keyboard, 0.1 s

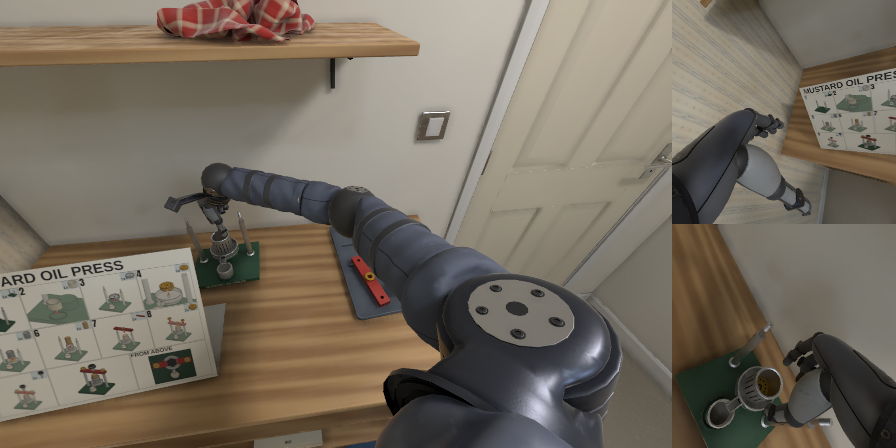R -335 516 582, 0 100 0, -68 0 73, 39, tips 15 10 124, 14 83 126, 6 44 65, -10 42 58, -22 41 52. L -543 240 75, 0 100 0, 73 0 -68, 96, tips 15 12 123, 21 -106 124, 4 -106 125, -13 -107 122, -28 -104 102. Base. Head -47 41. Camera 668, 0 66 75, 100 0 0

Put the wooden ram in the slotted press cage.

R> d14 r5 s13 middle 0 0 2 ring 0 0 1
